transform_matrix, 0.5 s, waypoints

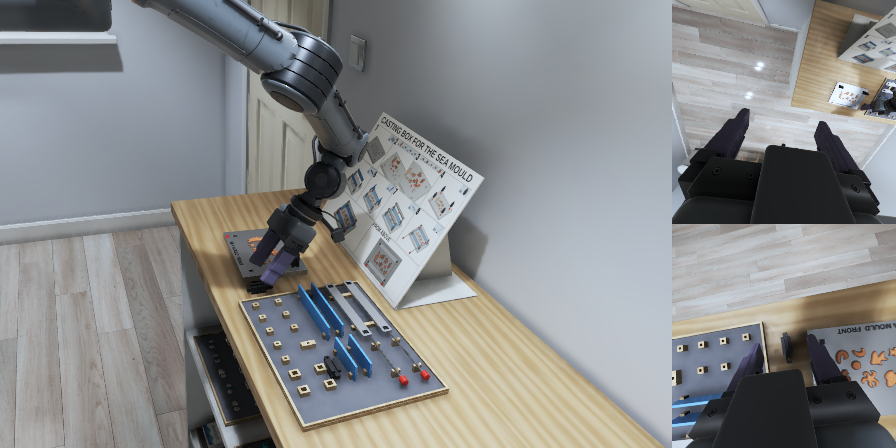R 325 -171 53, -57 0 -82, 0 100 0, 63. L 440 374 555, 0 0 -100, 0 -100 0, 94. Base. Camera -6 -1152 665, 39 81 -44, 91 -40 8
right matrix: -0.822 0.000 -0.569 0.325 0.001 1.000 -0.003 -0.171 0.569 -0.003 -0.822 0.053; gripper: 0.063
left matrix: 1.000 0.000 0.000 0.440 0.000 -1.000 0.001 0.374 0.000 -0.001 -1.000 0.555; gripper: 0.094
base: 0.000 0.000 0.000

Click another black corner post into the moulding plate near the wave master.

right matrix: -0.823 0.002 -0.569 0.324 0.004 1.000 -0.002 -0.172 0.569 -0.004 -0.823 0.050; gripper: 0.027
left matrix: 1.000 0.000 0.000 0.440 0.000 -1.000 0.000 0.374 0.000 0.000 -1.000 0.554
